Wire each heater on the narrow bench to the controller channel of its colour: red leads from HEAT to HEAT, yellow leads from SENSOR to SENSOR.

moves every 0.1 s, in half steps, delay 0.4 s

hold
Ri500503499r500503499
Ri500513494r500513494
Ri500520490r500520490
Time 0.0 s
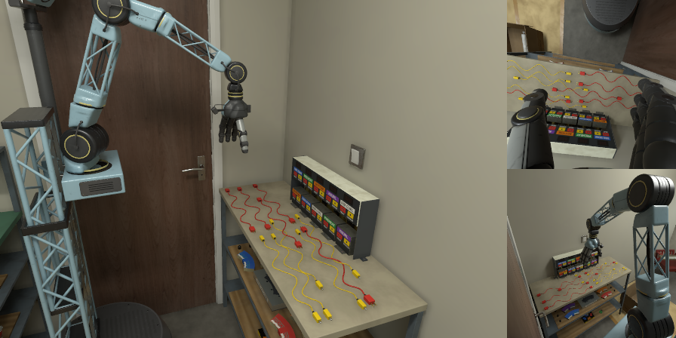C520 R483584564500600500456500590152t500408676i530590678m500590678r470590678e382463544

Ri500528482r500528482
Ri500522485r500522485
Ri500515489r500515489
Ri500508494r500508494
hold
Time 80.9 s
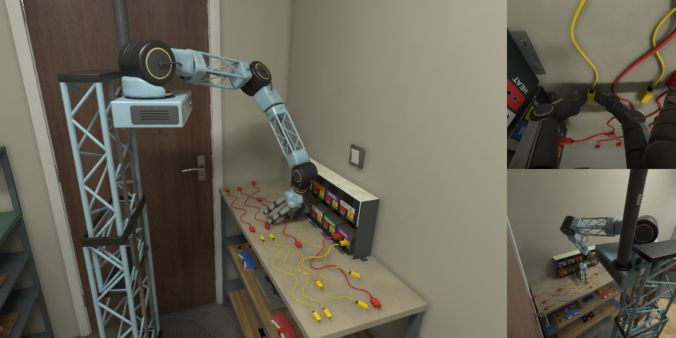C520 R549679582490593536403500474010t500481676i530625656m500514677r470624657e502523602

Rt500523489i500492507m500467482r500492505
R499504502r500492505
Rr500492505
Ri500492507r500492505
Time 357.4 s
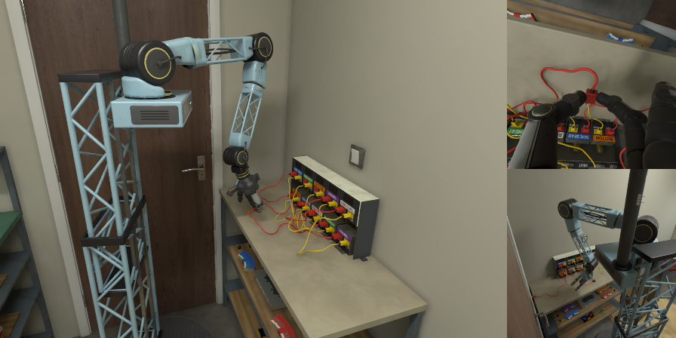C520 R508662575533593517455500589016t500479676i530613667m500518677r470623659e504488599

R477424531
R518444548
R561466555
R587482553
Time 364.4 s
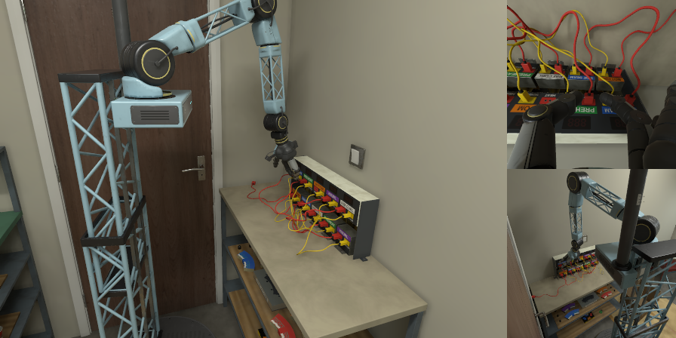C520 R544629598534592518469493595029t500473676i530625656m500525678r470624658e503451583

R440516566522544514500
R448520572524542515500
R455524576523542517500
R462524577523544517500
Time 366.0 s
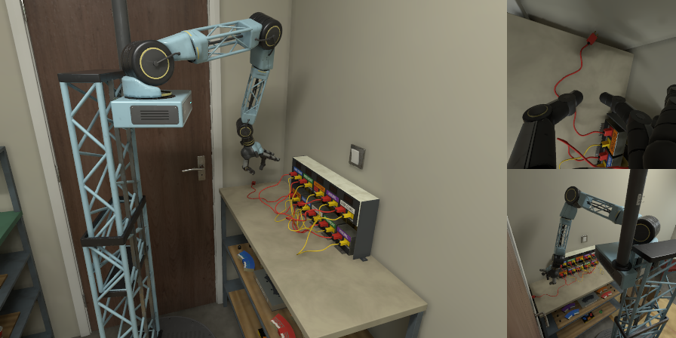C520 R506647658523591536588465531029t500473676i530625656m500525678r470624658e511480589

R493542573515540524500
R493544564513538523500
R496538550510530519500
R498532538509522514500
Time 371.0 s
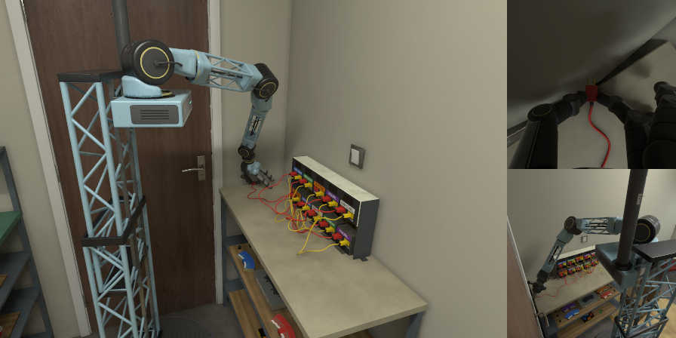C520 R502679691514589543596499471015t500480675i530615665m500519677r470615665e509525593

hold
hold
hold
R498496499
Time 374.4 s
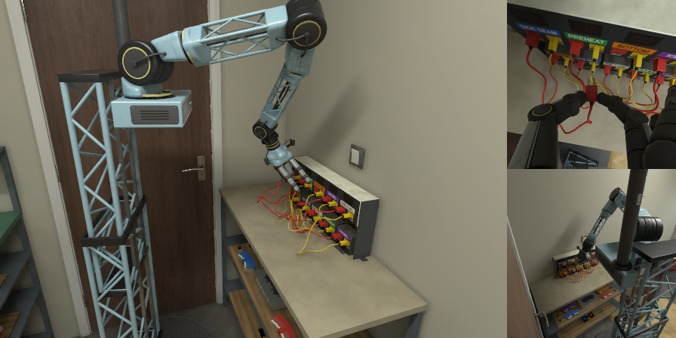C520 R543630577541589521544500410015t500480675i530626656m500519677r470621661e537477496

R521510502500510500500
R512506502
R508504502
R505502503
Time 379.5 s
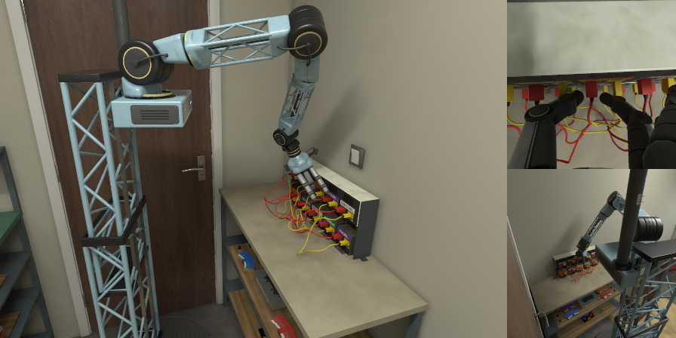C520 R565636576544589511524500403028t500474676i530626656m500525678r470626656e538481498

R427452475
R425454476
R426456477
R431462477e488474480
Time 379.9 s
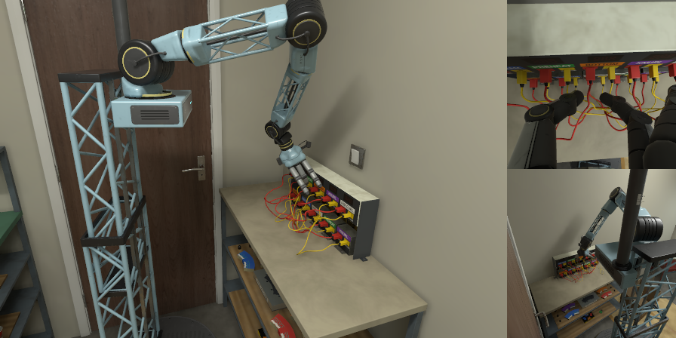C520 R555627573544589511524500403028t500474676i530626656m500525678r470626656e536475495

R439470479
R453478482
R465484488
R476490494
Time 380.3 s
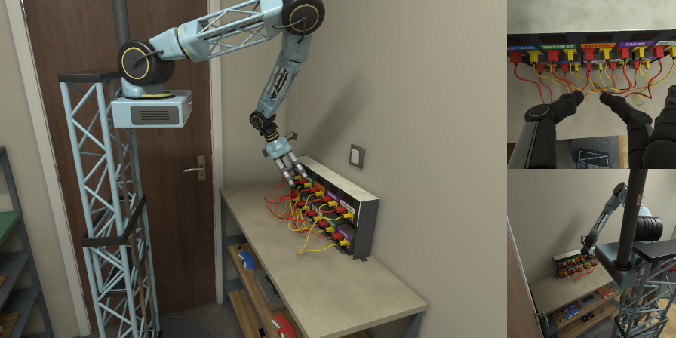C520 R537616567545589511524500403028t500474676i530626656m500525678r470626656e532465489

R487494495
hold
R498500499
hold
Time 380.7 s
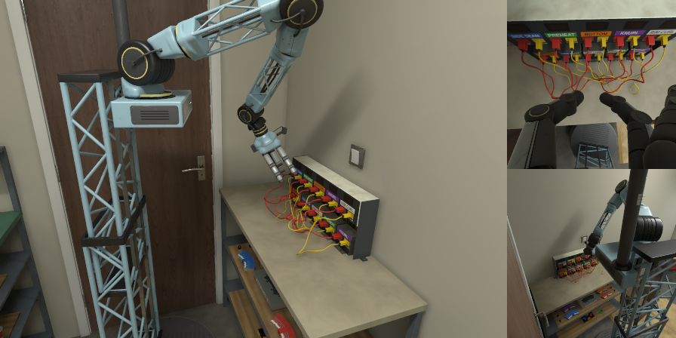C520 R528611563544589511524500403028t500474676i530626656m500525678r470626656e531463487

hold
hold
hold
hold
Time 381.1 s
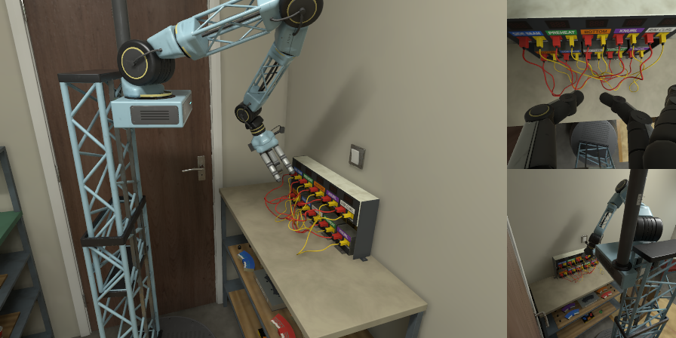C520 R527611563544589510524500403028t500474676i530626656m500525678r470626656e530463487

hold
hold
hold
hold
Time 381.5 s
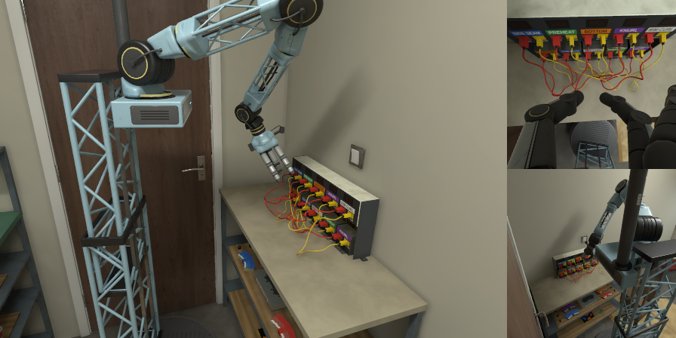C520 R527611563544589510524500403028t500474676i530626656m500525678r470626656e531463487

hold
hold
hold
hold
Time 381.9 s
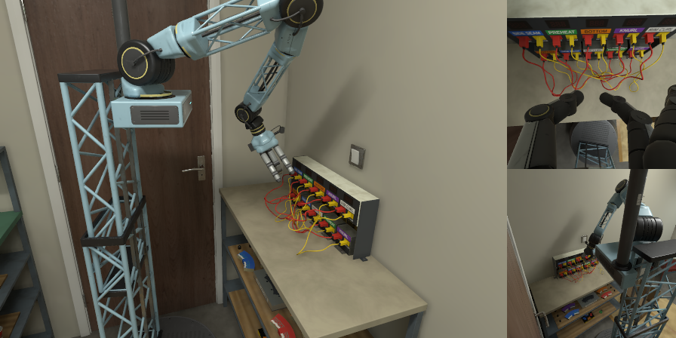C520 R527611563544589510524500403028t500474676i530626656m500525678r470626656e531463487

done
